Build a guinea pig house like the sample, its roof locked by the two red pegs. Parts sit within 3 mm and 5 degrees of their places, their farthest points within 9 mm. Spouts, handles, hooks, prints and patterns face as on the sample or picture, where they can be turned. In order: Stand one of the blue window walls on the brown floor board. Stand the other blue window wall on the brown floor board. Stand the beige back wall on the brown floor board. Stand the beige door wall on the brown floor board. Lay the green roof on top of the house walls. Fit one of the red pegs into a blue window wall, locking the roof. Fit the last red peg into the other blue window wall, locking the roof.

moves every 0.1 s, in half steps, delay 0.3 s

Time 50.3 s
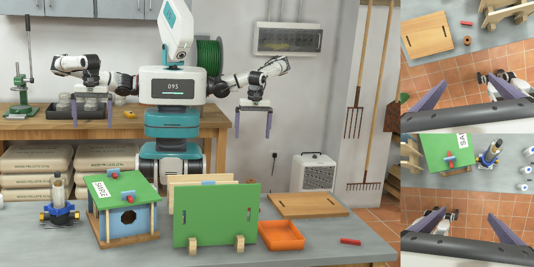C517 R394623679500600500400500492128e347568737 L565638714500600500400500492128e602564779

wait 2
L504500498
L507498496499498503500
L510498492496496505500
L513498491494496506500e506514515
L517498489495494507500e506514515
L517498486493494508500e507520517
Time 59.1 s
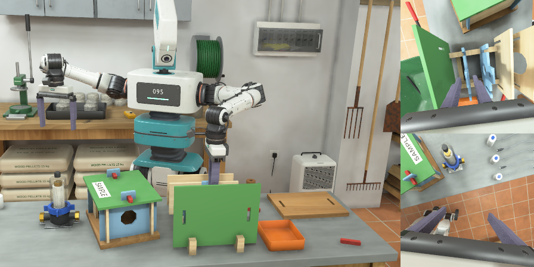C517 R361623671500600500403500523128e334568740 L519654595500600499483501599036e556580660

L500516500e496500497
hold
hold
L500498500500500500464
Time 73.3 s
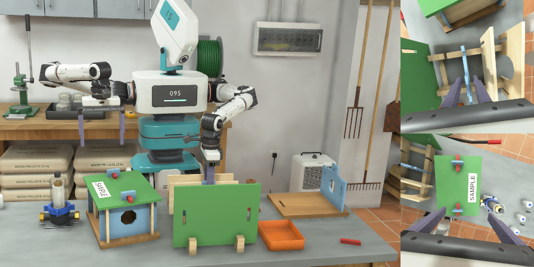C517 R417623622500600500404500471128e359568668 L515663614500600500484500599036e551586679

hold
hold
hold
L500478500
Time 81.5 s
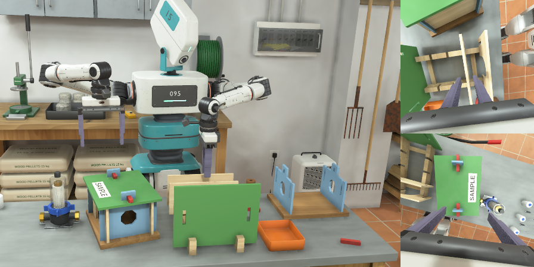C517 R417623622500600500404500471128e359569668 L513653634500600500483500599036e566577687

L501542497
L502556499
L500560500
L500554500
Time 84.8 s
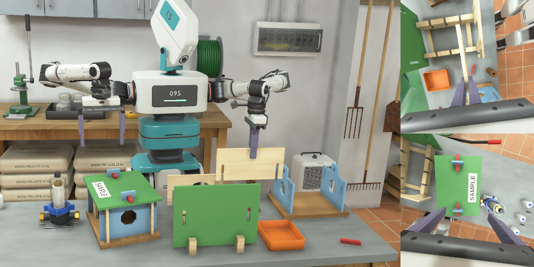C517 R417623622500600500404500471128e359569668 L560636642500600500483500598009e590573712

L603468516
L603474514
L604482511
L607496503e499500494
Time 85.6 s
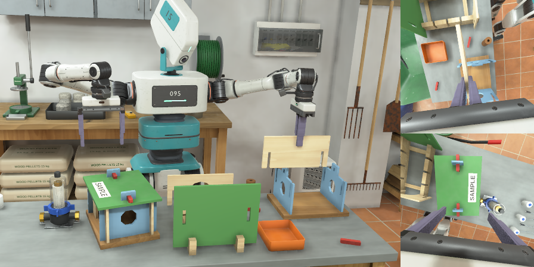C517 R417623622500600500404500471128e359569668 L605625649499600500482500598009e596574722

L543514490
L522506495
hold
L499498498
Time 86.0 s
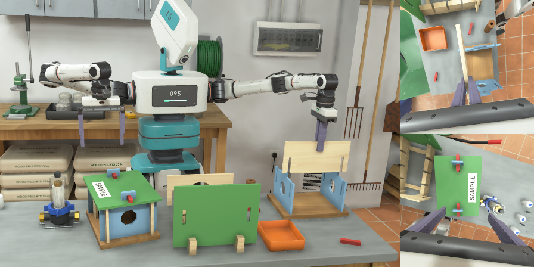C517 R417623622500600500404500471128e359569668 L624629647499600500482500598009e593576715

hold
L499502498
L500516496501500502500
L501532490
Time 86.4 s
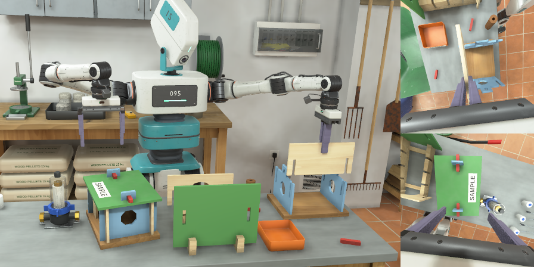C517 R417623622500600500404500471128e359569668 L627630647500600500482500598009e592576712

L501538490
L500536496
L498536501
L499540503
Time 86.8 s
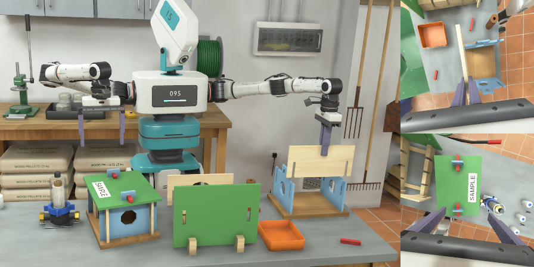C517 R417623622500600500404500471128e359569668 L627633646499600500483500598009e591578710

L499546503
L502552504
L503550505e507514508
L501542506
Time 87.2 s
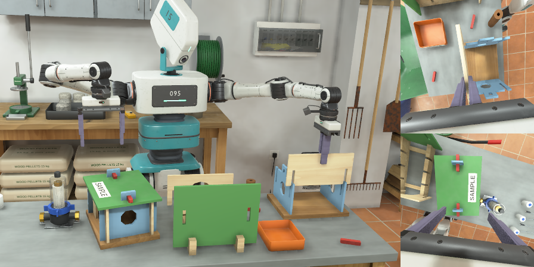C517 R417623622500600500404500471128e359568668 L626642645500600500483500598009e593582712

L501534506
L499532507
L500536504
L499542503
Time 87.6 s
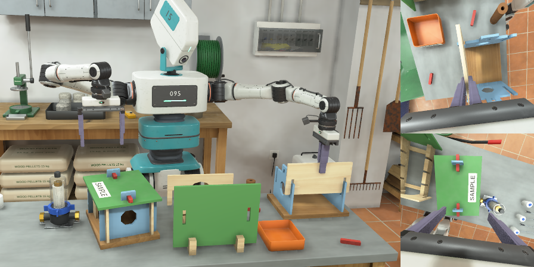C517 R417623622500600500404500471128e359569668 L627650645500600500483500598009e595585714

L500546500
L500550500
L502546499
L500538500
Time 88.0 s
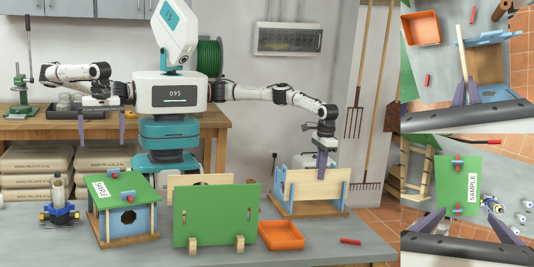C517 R417623622500600500404500471128e359569668 L626659646499600500482500598009e596588715

L503532501
L503526501
L500516500
hold
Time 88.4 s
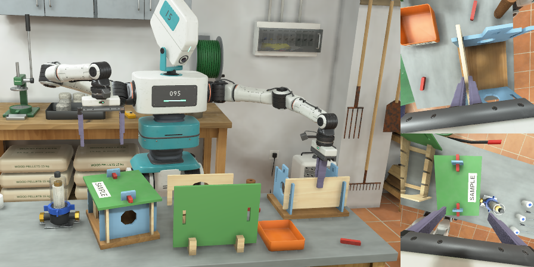C517 R417623622500600500404500471128e359569668 L626667646499600500482500598009e596593714

hold
L500500500500500500500
hold
hold
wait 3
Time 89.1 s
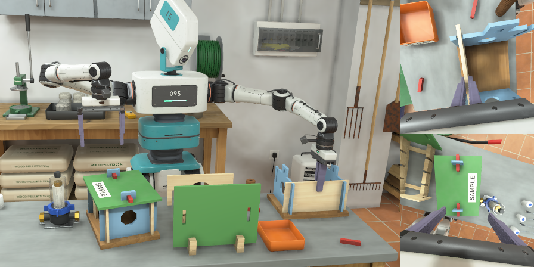C517 R417623622500600500404500471128e359569668 L626670646498600500482500598009e596594714

hold
hold
L500500500500500500527
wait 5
L500496500
L500480500502500499500
L497460499
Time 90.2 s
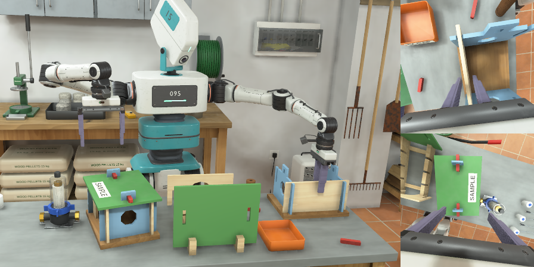C517 R417623622500600500404500471128e359569668 L626670646498600500482500598033e596594714

L484438500500500500500
L467426502
L440434508
L416448510e514470533
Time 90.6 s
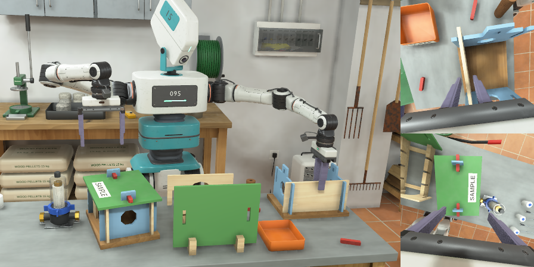C517 R417623622500600500404500471128e359569668 L626666646498600500482499598036e596592714

L406456511e510474531
L401460511e506480519
L399466512e503484514
L398474513e500486504
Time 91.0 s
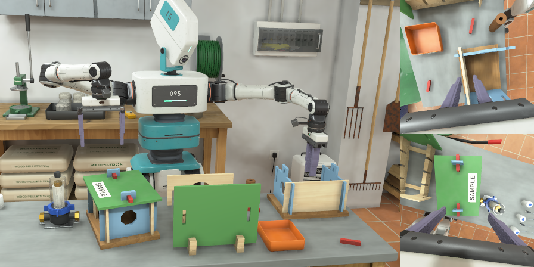C517 R417623622500600500404500471128e359569668 L614652647499600500482500598036e599585721

L395482512e497486499
L394488511
L394496511
L394504511
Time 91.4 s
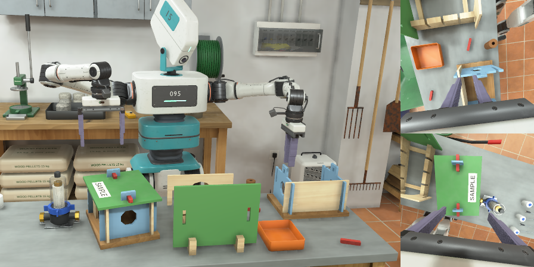C517 R417623622500600500404500471128e359569668 L592645650499600500482500598036e600582725

L395512512502502499500
L397518511e482490467
L398526510
L401530511
